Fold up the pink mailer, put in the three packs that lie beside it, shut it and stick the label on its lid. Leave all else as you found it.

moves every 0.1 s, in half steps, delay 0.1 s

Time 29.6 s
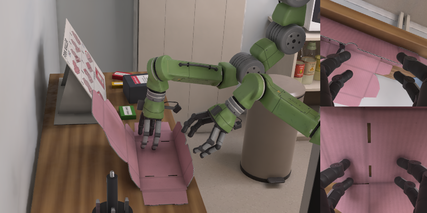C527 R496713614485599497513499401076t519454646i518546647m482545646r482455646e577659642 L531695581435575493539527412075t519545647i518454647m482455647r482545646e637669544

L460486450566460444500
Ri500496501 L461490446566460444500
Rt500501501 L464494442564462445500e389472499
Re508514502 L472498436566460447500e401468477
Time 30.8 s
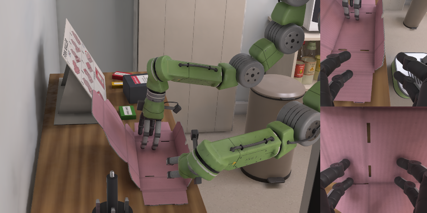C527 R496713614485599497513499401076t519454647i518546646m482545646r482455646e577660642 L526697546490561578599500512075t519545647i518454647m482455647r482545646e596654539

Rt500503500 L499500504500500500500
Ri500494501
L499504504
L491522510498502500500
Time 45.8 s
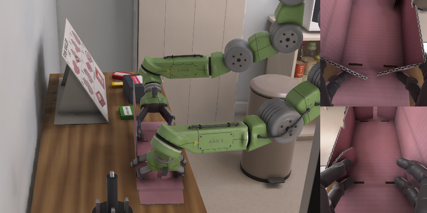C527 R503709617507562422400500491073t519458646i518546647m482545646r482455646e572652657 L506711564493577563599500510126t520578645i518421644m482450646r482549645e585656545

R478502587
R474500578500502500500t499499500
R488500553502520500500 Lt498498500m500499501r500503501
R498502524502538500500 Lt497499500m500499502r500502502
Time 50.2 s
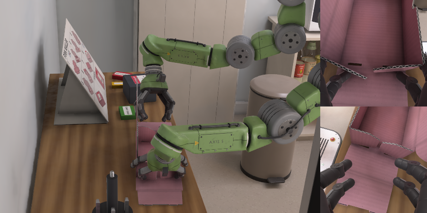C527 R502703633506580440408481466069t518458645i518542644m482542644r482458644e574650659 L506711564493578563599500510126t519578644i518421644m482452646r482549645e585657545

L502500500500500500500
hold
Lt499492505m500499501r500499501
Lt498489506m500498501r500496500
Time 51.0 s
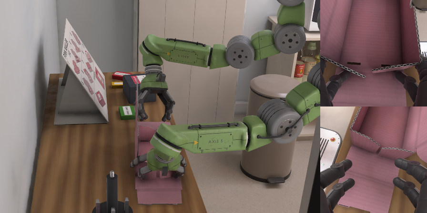C527 R502703634506580440408481466069t518458645i518542644m482542644r482458644e574650659 L507711564494578563600500510126t517574648i518420644m482450647r482546646e585657545

R501496504504490507500 L505512503
R501496504506486512500 L507518504t501501499m500501500r500504501
R501496504506486512500 L511524505t501502497m500502500r500505501
R500492508510474517500 L513528505t501504496m500504501r500504501
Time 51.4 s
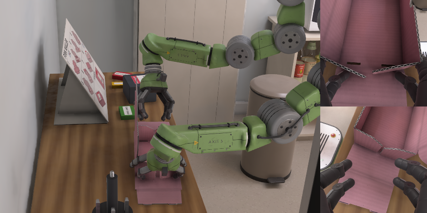C527 R502702634506581442411478460069t518458645i518542644m482542644r482458644e574650659 L506711564493577563599500510126t518576647i518419644m482450646r482547645e585657545

R500488516519454531500 Lt501505496m500504502r500503502
R499492520524438538500 Lt501504498m500505502r500502502
R499506522524430536500 L513528505t500495503m500506502r500501502
R497516522525428533500
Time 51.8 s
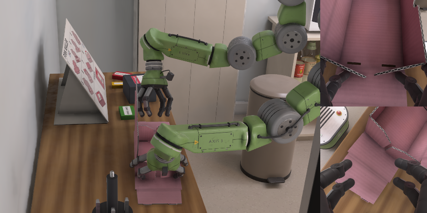C527 R502701638505589454434469432069t518458645i518542644m482542644r482458644e575651657 L506711564493578562599501510126t519581643i518420644m482450647r482547645e585657545

R499524522528426529500
R499524522527430525500
R497522520524440522500
R499516512517458516500
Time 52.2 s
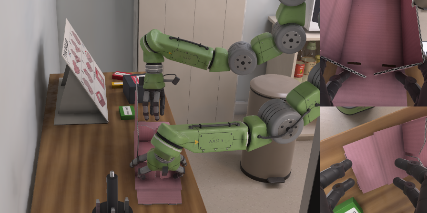C527 R502706644504597475485476404069t518458645i518542644m482542644r482458644e575655655 L506711564493578562599501511126t519576645i518420644m482450647r482547645e585657545

R501508504509480506500
hold
R500498500500500500500
hold
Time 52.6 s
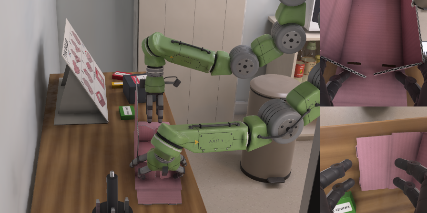C527 R501708645501599483506483402069t518458645i518542644m482542644r482458644e577657654 L506711564493578562599501511126t519576646i518420644m482450647r482547646e585657545

R500512502502500500500t500504494i500495493m500495493r500505493
R497534505506502501500t500509489
R494544507508502500500t500508489i500495493m500496493r500505493
R497540505512500501500t500503495i500496493m500496493r500504493
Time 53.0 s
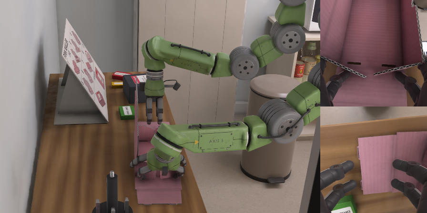C527 R501713646501599485505485401057t518464637i518537638m482537638r482463638e577658654 L506711564493578562599501511126t519576646i518420644m482450647r482547646e585657545

R499528498512500501500i500496494m500496494r500504494
R503516488508500502500i500497495m500496495r500503495
R502510482504500501500t500499500
R502510482t500502498
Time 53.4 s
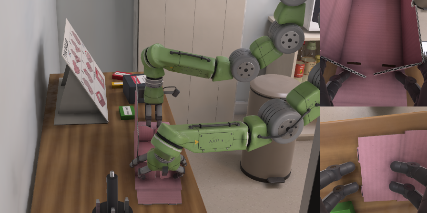C527 R501717646500600493506493400052t518465633i518533632m482532632r482467631e577660653 L506711564493578562599501511126t519576646i518420644m482450647r482547646e585657545

R504508484t500503500i500498499m500498499r500502499
Rt500505502i500493498m500493498r500507498
R503498497486500499500t500502502i500500501m500501500r500501500
R502488499464502498500t500504499i500502501
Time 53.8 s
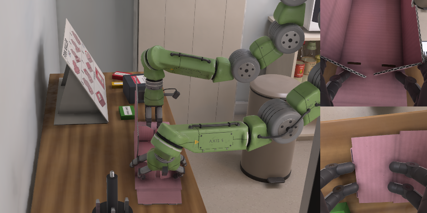C527 R501717644500600493506493400048t518466633i518529630m482529630r482467631e577660652 L506711564493578562599501511126t519576646i518420644m482450647r482547646e585657545

R502480499447502498500t500503497m500504501
R502472500441500497500i500502500
R500466500445500498500t500506496
R499466496453500497500r500503500e485492527
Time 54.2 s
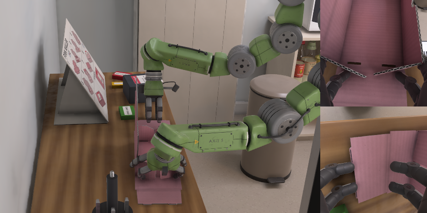C527 R501712644503591458505458409052t518464632i518532631m482532631r482465631e576658657 L506711564493578562599501510126t519576646i518420644m482450647r482547646e585657545

R500466490462500497500t500506497r500504500e489494520
R502468482472500498500t500506498
R502472472482500500500t500506498
R503478462490500500500r500502502
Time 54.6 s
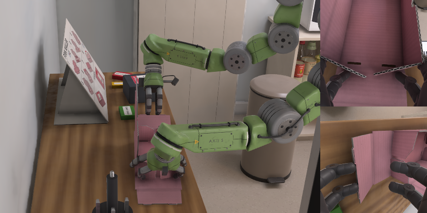C527 R501705643503579438505438422049t518467630i518532631m482532631r482468629e574656662 L506711564493578562599501510126t519576646i518420644m482450647r482547646e585657545

R503486453499500498500r500501503
R504496449509500498500t501503500r500499505
R504504458511498498500t500500501r500496506
R502506476504498499500t500497502r500491508
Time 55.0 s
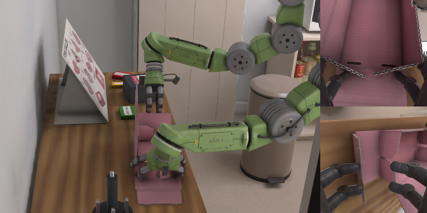C527 R501701635502581441504441420045t519472629i518532631m482532631r482476626e575656659 L506711564493578562599501511126t519576646i518420644m482450647r482547646e585657545

Rt500496502r500488508
Rr500485508
Rr500483508
R501510496r500481508
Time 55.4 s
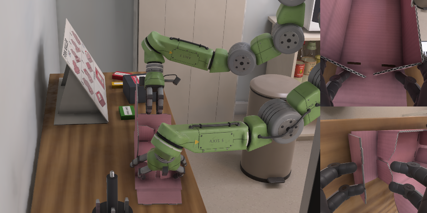C527 R501701633502581442505442419048t519468631i518532631m482532631r482477628e576656658 L506711564493578562599501511126t519575646i518420644m482450647r482547646e585657545

Rr500479508
Rr500477508
Rr500476509
Rr500475509
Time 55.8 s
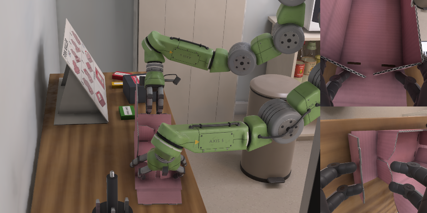C527 R501700633502581442505442419048t519468631i518532631m482532631r482474628e576656658 L506711564493578562599501511126t519575646i518420644m482450647r482546646e585657545

Rr500475508
Rr500474508
Rr500474508
Rr500475507
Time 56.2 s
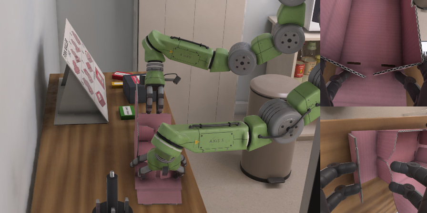C527 R501700634501582442505442419048t519468631i518532631m482532631r482471629e576656658 L506711564493578562599501510126t519575646i518419644m482450647r482546646e584657545

R501520494499500498500t500505500i500495500m500495500r500498505
R503522497504500499500t499500500r500502503
R504526499508500500500r500503503
R506524501510500500500t500497500i500494500m500495500r500502503
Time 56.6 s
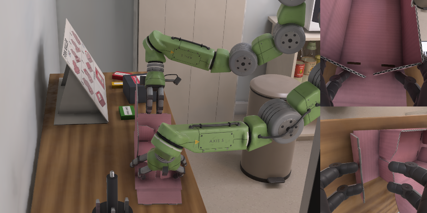C527 R501701634500584445505445417043t518470631i518529631m482528631r482477627e577657658 L506711564493578562599501511126t519575646i518419644m482450647r482546646e585657545

R505522503512502501500i500494500m500495500r500501504
R507522504514502503500m500495500r500500505
R509522504516502504500i500494500m500495500r500500506
R509520504516504504500i500494499m500495499r500496504
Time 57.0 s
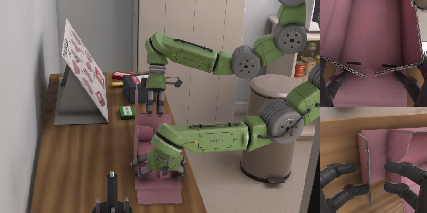C527 R502705635497589454506454411040t519467631i518523631m482523631r482482629e579658656 L506711564493578562599501511126t519575646i518420644m482450647r482547646e585657545

R503508507515504506500i500494500m500495500
R503508507513502505500t500500501i500494500m500495500
R503506507511502505500i500495500m500495500
R503506505509502504500i500495500m500495500
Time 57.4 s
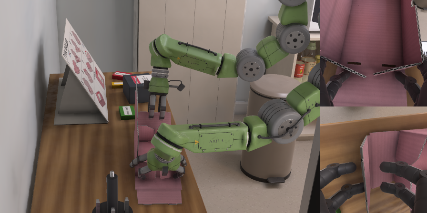C527 R503707637493593464505464407033t519467632i518516631m482517631r482480631e583660655 L506711564493578562599501511126t519575646i518420644m482450647r482547646e585657545

R501506502508500502500i500494500m500495500
Ri500495500m500495500
R500496498504500501500i500494500m500495500
R501486494508500500500t500499501i500494500m500495500
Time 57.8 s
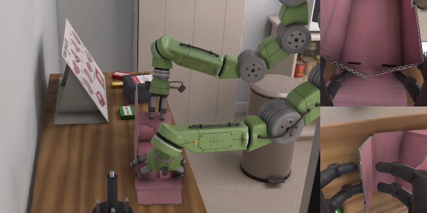C527 R503708638491594468505468405027t519468632i518510631m482512631r482480631e584661654 L506711564493578562599501511126t519575646i518420644m482450647r482547646e585657545

R501476486516500500500i500495500m500495500
R501466478524500502500m500495500
R501458467530500503500t500501500i500498498m500498499r500503499
R502456457534500502500t500506498i500493495m500494495r500509496
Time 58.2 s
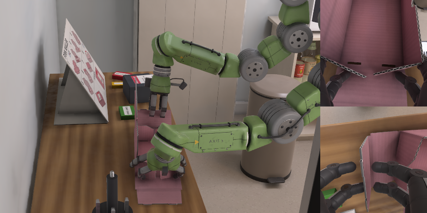C527 R503703635490598481505482402022t519467633i518505631m482506631r482479631e584659652 L506711564493578562599501511126t519575646i518420644m482451647r482547646e585657545

R502460449537500500500t500510497i500489492m500490492r500515493
R503468441539500501500t500510496i500489492m500489492r500515492
R502476439533500501500t500508496i500492495m500492496r500510496
R503486443522500501500t500510495i500495498m500490496r500514496
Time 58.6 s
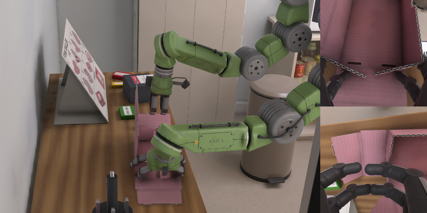C527 R504695624489599509505509401002t519477630i518495623m482501626r482489626e581655645 L506711564492578562599501511126t519575646i518420644m482451647r482547646e585657545

R502494455512500501500t500505502i500510508m500503505r500497504
Rt500508502m500504503r500501503
R501502506498500500500t500508502m500504502r500502502
R499504533492500500500t500508501m500502501
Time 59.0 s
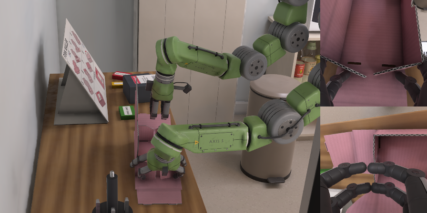C527 R504693617489598517505517402001t519484630i518501629m482503630r482488630e578652639 L506711564492578562599501511126t519575646i518420644m482451647r482547646e585657545

R496508551484500498500t500507500r500504500
R496516561474500498500t500506500m500499500r500505500e516524539 Le508508502
R498520551471500500500t500506500r500505500
R500512527484500500500t500502498i500497498m500497498r500503498
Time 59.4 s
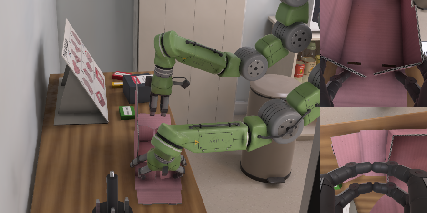C527 R503696627489599503505503400000t519492631i518505631m482505631r482492632e580655645 L506711564492578562599501511126t519575646i518420644m482451647r482547646e585657545

Rt500502498i500496498m500495498r500504497
Rt500502498r500504497
Ri500496498
Rm500496498
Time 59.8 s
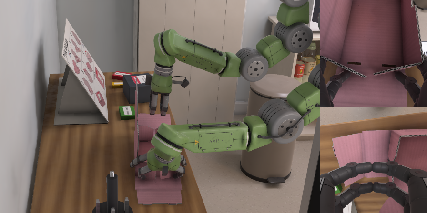C527 R503697629489599498505499400000t519492631i518505631m482505631r482492631e582657647 L506711564492578562599501511126t519575646i518420644m482451647r482547646e585657545

hold
R498502501m500497498r500504498
Ri500497498
R498502500r500503498
Rt500502499
Rt500502498m500497498
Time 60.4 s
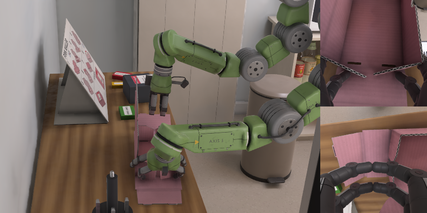C527 R503697629489599498505499400000t519492631i518505631m482505631r482492631e581657647 L506711564492578562599501511126t519575646i518420644m482451647r482547646e585657545

Rt500501498
Rt500497499i500503499m500503499r500498499
Rt500487502i500515501m500515501r500487500
Rt500480501i500523501m500523501r500479500
Rt500482501i500522500m500522500r500481500
hold
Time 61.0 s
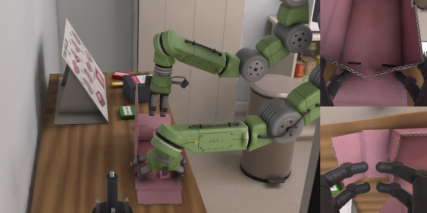C527 R503697629489599498505499400018t519481632i518515631m482516631r482483631e581657647 L506711564492578562599501511126t519575646i518420644m482451647r482547646e585657545

R500498500m500506500
R500482500i500502500m500502500
R501464504496500499500
R498452536473500500500t500501499i500499500m500499500r500501500
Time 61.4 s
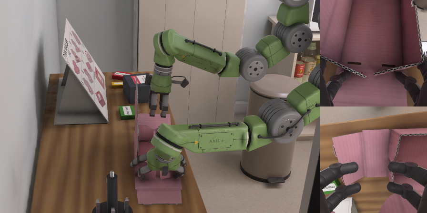C527 R503696629489599498505499400043t519470632i518529630m482529631r482471631e581656647 L506711564492578562599501511126t519575646i518420644m482451647r482547646e585657545

R495452573449500500500
R497488594434500499500
R497528592434502499500
R496532561456502502500
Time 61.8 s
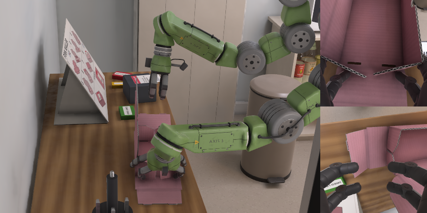C527 R503688641489594468505468405041t519471631i518529630m482528631r482472631e582653655 L506711564492578562599501511126t519575646i518420644m482451647r482547646e585657545

R499512522483502502500
hold
R501500496
R500502498500500500500t500502500i500498500m500498500r500502500
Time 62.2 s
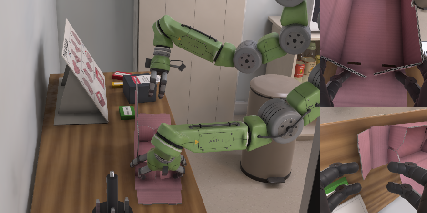C527 R502692648488585449504449414041t519471631i518528630m482528631r482472631e582655660 L506711564492578562599501511126t519575646i518420644m482451647r482547646e585657545

R499518504488498497500t500505500i500495500m500495500r500505500
R498538510476498497500m500495500
R497552514466498496500t500504500i500495500m500495500r500505500
R497558512462498495500i500495500m500496500r500504500
